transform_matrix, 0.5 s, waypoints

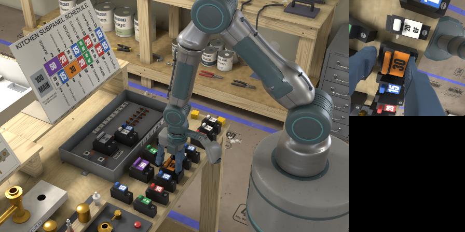R 421 75 913, 0 0 -100, -100 -4 0, 57. Base. Camera -150 1102 2065, 39 -68 -62, -87 -49 0
matrix: 0.038 -0.999 0.004 0.421 -0.999 -0.038 -0.001 0.075 0.001 -0.003 -1.000 0.913; gripper: 0.057
base: 0.000 0.000 0.000

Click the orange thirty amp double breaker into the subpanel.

matrix: 0.038 -0.999 0.005 0.420 -0.999 -0.038 -0.001 0.076 0.001 -0.005 -1.000 0.911; gripper: 0.043
